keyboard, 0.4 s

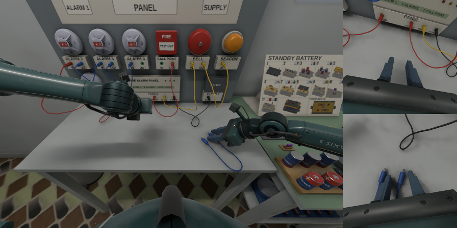R 177 396 332, -58 71 40, 58 1 82, 37. L -120 291 372, 0 71 70, 100 1 0, 28. Base. Head 0 40. Camera 412, 0 64 77, 100 0 0

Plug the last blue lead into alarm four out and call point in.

R> x37
